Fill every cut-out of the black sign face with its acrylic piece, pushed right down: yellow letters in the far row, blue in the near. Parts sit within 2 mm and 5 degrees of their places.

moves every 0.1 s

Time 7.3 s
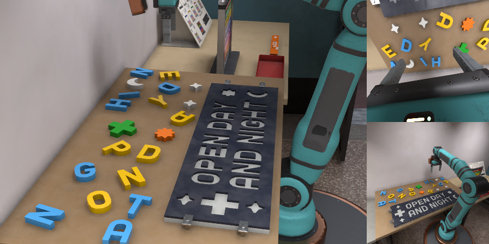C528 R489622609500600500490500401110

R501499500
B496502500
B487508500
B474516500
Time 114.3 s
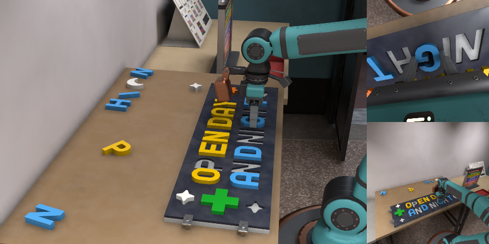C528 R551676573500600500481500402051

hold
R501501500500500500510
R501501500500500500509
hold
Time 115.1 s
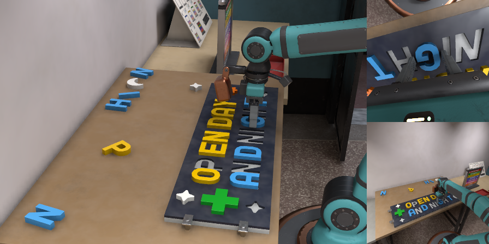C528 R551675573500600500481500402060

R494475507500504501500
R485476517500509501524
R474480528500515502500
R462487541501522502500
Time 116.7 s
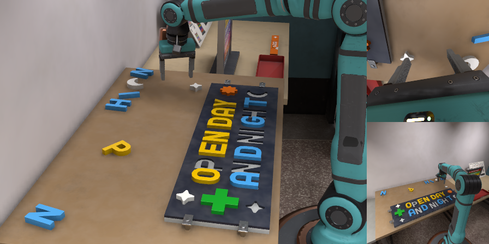C528 R491666637498599512402500482084

R444499560505533501500
R444501560504533500500
R444504560504533500500
R447509557504531499500
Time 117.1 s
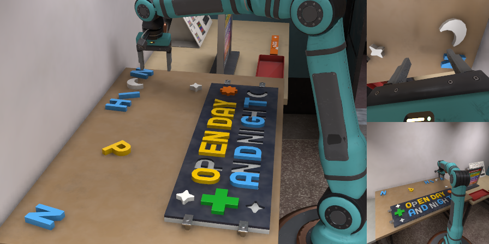C528 R473667657504599516402500520084

R451515552504529499500
R460517543503523499500
R471516531503517500500
R483511519502511500500
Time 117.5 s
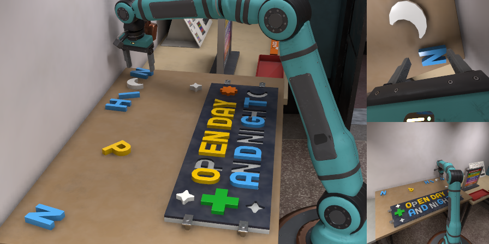C528 R460673671509598517410501544084

R492505509
hold
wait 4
R501498498
hold
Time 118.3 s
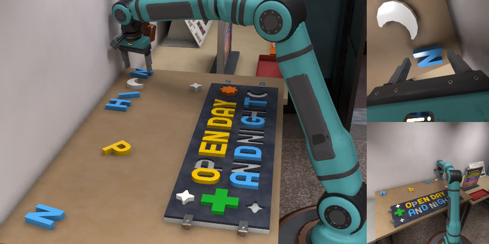C528 R458674672509598517412500547084

hold
hold
R501503498
R501508498
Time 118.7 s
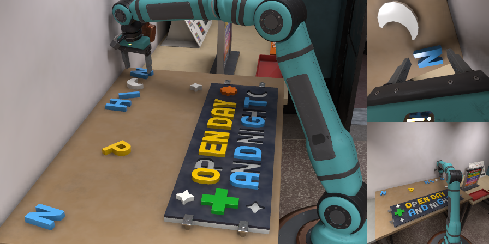C528 R458675672509598517412500547084

R501511498
R501512499
R501508499
R501504499500500500460
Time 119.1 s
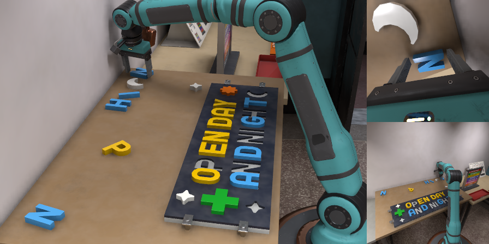C528 R458679672510598517412500547084

R501501499500500500460
R501499499500500500460
R501499499500500500490
R501498499500500500490
R501490499500500500490
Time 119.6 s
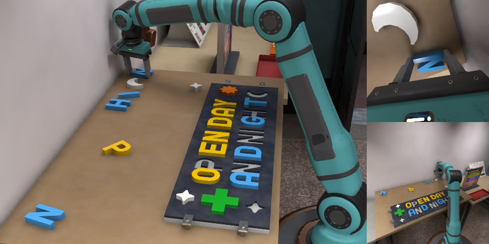C528 R459679672510598517412500547069

R502480498
R505469494
R510464487500499500500
R519468473500498500500
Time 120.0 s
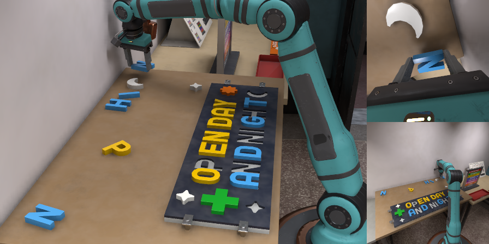C528 R460670670509598517412500547069

R528476459500497500500
R537485446500496500500
R543492437500496500500
R547496432500495500500
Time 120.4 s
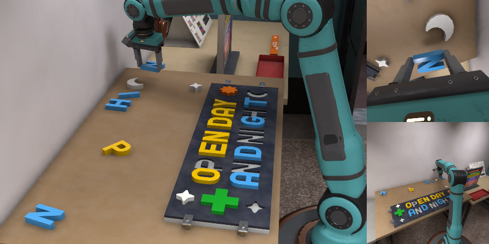C528 R472665653509598518410500543069

R548498430500495500500
R549498429500495500500
R549498430499495500500
R549498430499496500500
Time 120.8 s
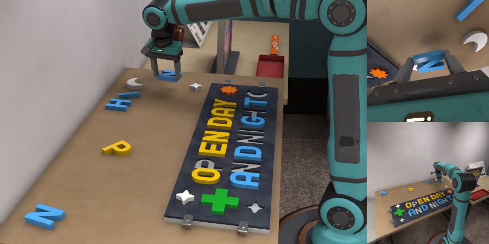C528 R488665630507598519407500538069

R549499429499495499500
R549499429500495499500
R549499429500495500500
R549498430499495500500
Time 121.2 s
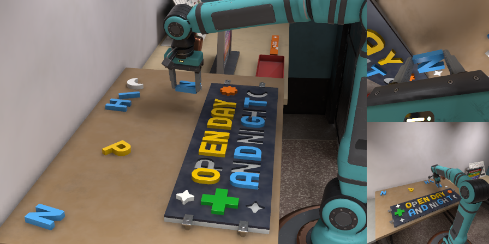C528 R503665607506598520405500532069

R549498430499495500500
R549498430499495500500
R549499429499496500500
R549499429499496500500
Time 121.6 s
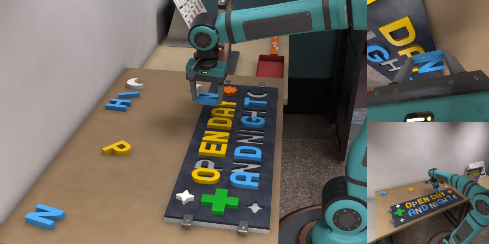C528 R519665584505598520404499527069

R549499430499495499500
R548501430499495499500
R548504431499495499500
R545508436499496500500
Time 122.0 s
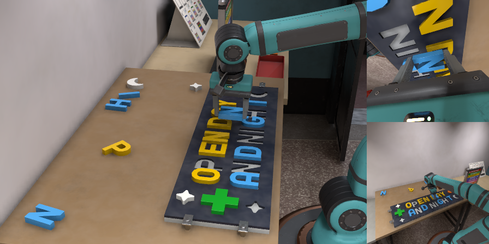C528 R535666561504598521402500522069

R540512443498496500500
R531512456498497500500
R521510469
R512506483499499499500
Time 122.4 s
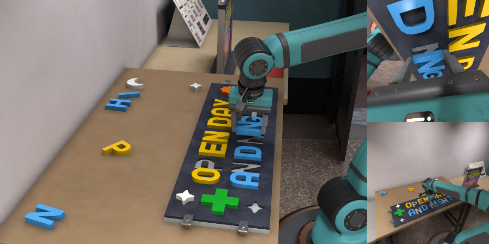C528 R544670548503598520402499519069

hold
hold
hold
R500499499
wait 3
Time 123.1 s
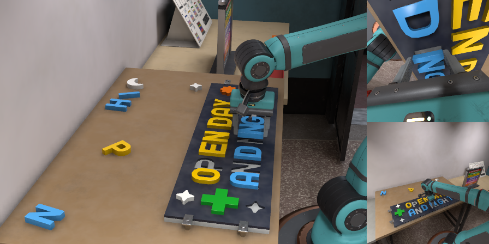C528 R545671546504598519402500519069

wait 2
R500505500
R500510499
R500511499
R500508499
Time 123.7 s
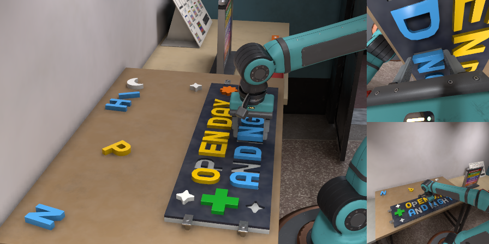C528 R545673546504598519402501519069

R501504499
R502502500
R503500501
R502500502
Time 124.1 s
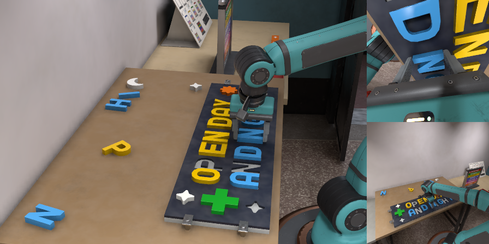C528 R545675546504598520402500519069

R500500502
R499500501
R499502500
R500505500
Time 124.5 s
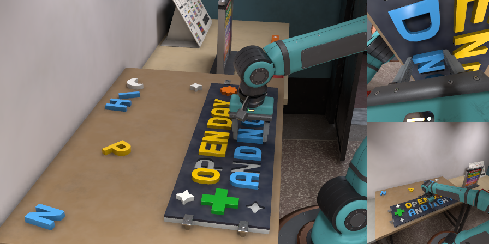C528 R545675546504598519402501519069

hold
hold
R501501500
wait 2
R501501500500500500510
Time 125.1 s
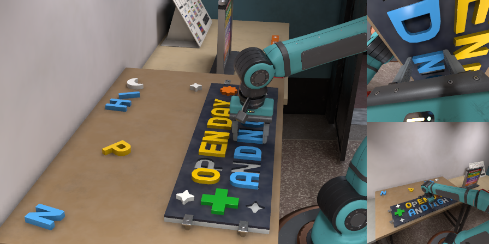C528 R545676546504598519402500519069

R501501500500500500509
hold
hold
R501495499
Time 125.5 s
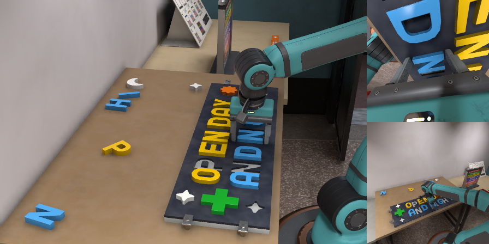C528 R545676547504598519402500519078

R501488499
R497481501
R492476505499500500500
R480477513499500500506
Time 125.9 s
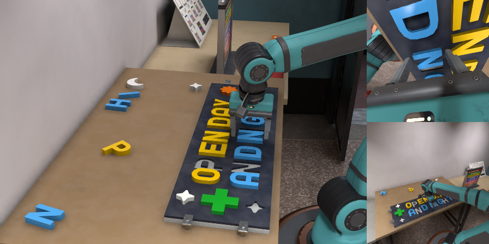C528 R544672547504598519402500519078

R465481521498501500500
R449488530497501500500
R437493537497501501500
R429497542497501501500
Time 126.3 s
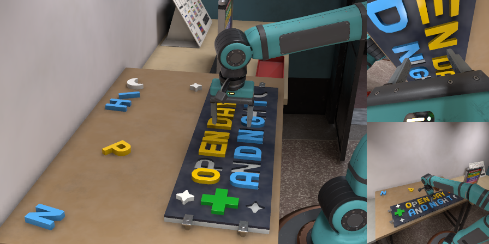C528 R530667555504599516402501519084

R426499545497501502500
R424500546496501502500
R425499546496501502500
R425499546496502502500
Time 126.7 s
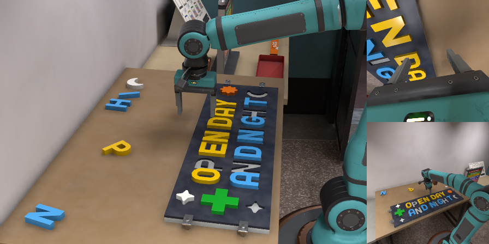C528 R505666569503599511402501521084

R425499546497502502500
R424500545497501502500
R424500545497501502500
R424502545496501502500
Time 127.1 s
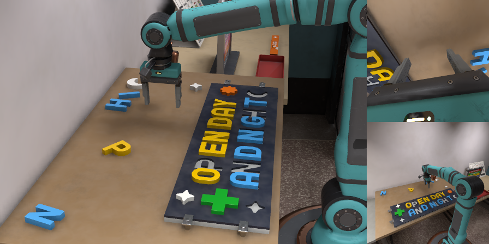C528 R481666584502600506402501522084

R424504545496502502500
R427509543496501502500
R433515540497501501500
R445519532498501501500
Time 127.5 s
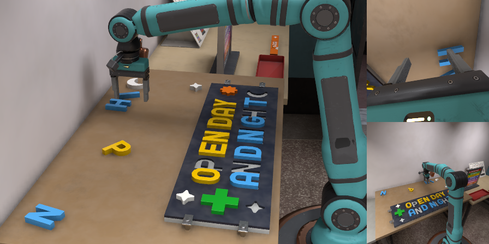C528 R457669599501600502403501523084

R460518523498501501500
R476513514
hold
R496502502
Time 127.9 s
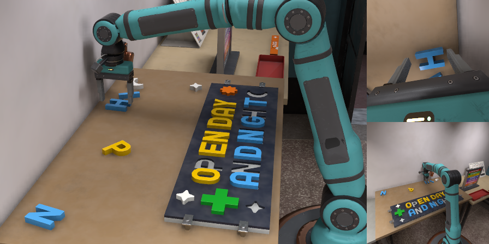C528 R446674605501600500403501524084

hold
hold
hold
R500503499
R501508499
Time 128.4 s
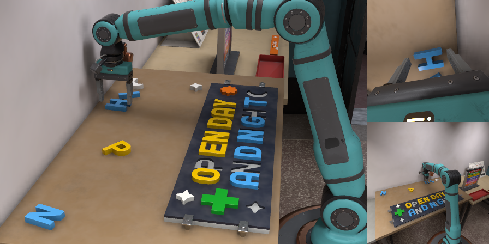C528 R445675605500600500403500524084

R501512499
R501512499
R501509499
R501505499500501500460
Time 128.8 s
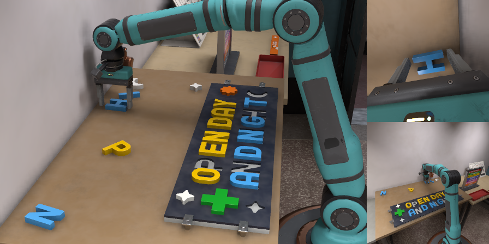C528 R445679605500600500403500524084

R501501500500501501460
R501499500500500501460
R501499500500500500490
R500498499500500500490
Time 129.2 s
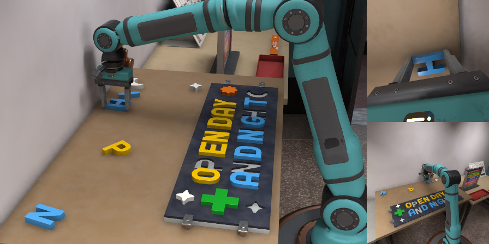C528 R446679605500600500403500525069

R500489499500500500490
R502479499
R508468498
R516464497
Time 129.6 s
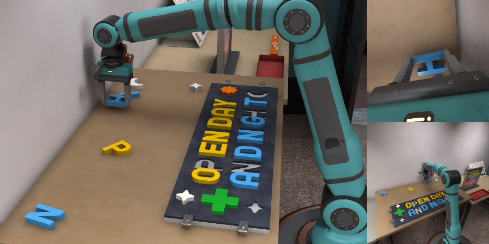C528 R446676605500600500403500525069

R531468493
R547476490500499500500
R563485487
R574492485
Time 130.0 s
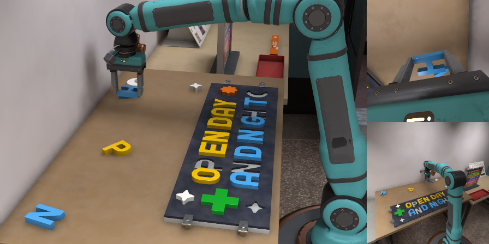C528 R459666602500600500403500524069

R579496484501499499500
R582498483501498499500
R582498483
R582499484500498500500
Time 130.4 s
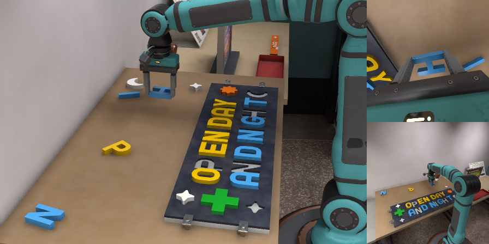C528 R485665597500600500403500523069

R582499484
R582499484500498499500
R582499483
R582499483500498499500
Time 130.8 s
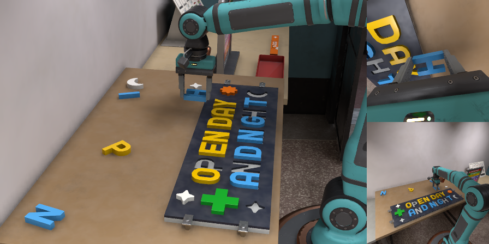C528 R511665592500600500402500521069

R582501484
R581504484
R576509485500499500500
R568513487
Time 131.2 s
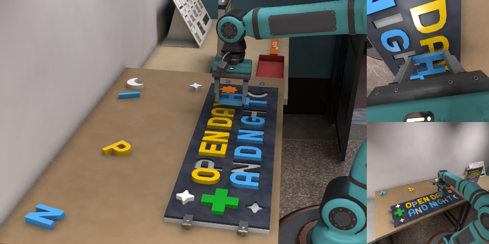C528 R538667587499600500402499520069

R552513490500499499500
R536511493500499499500
R520507496
hold
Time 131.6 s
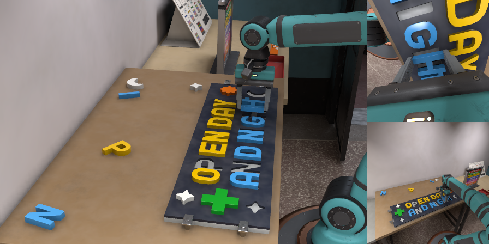C528 R552671584500600500402500519069

hold
hold
hold
R500505500
R500510499
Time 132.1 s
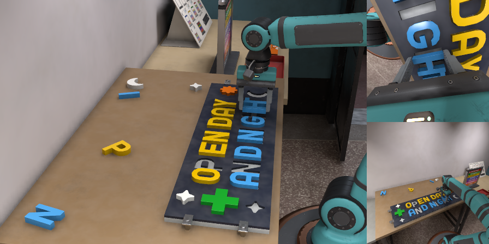C528 R552672584500600500402500518069

R500511499
R500508499
R501505499
R502502499
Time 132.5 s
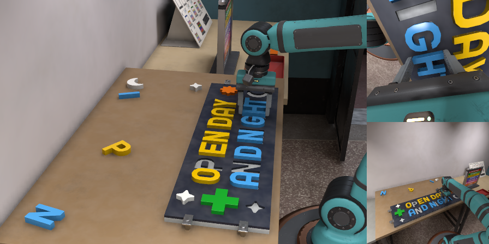C528 R552675584500600500402500518069

R502500500
R502500501
R501500502
R500501502
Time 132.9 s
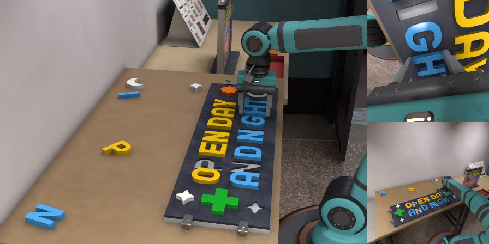C528 R553675584500600500402500518069

R499503501
R500505499
R500504499
R501502499
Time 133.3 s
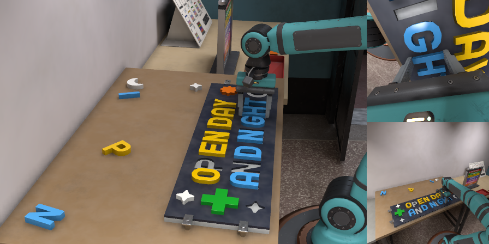C528 R552676584500600500402500518069

hold
hold
R501501500500500500510
R501501500500500500509
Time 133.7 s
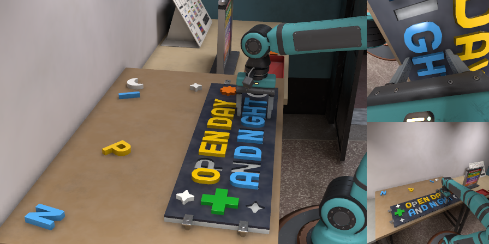C528 R553677584500600500402500518079

hold
hold
R500495500
R500487500
R498480502
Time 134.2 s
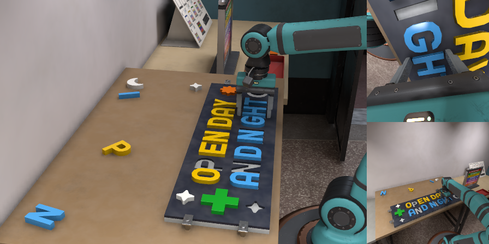C528 R552676584500600500402500518078

R493475505500501501500
R483476513500502501503
R470480522500503500500
R457486531500505500500
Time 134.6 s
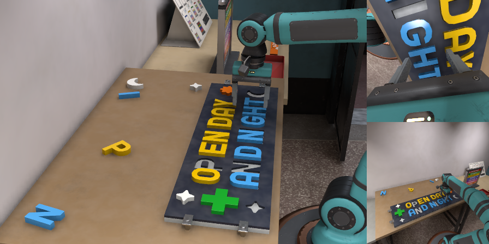C528 R548668587500600500402500520081

R446493538500506500500
R440497542500507500500
R437499545500507500500
R437499546500507500500
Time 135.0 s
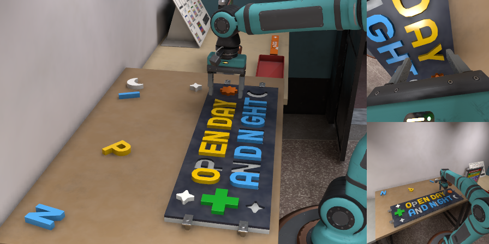C528 R529666600500600500404500527081

R437500546500507500500
R437500545500507501500
R437500545501507501500
R437499545501508501500
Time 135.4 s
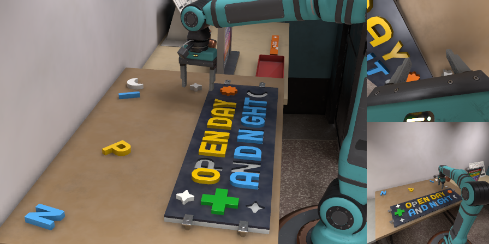C528 R508667615500600499406501535081

R437499545501508500500
R436499545500508500500
R436500545500507501500
R436501545500507501500
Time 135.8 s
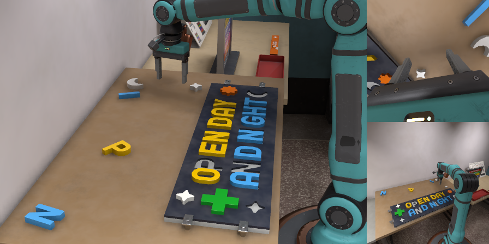C528 R487667631501600499410501543081

R437504545501507501500
R439509543501507500500
R444515539501506500500
R454518532500505501500
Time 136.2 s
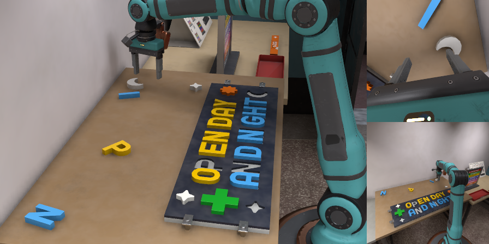C528 R466669645501600500413501550081

R467517523500504501500
R480512514
hold
hold
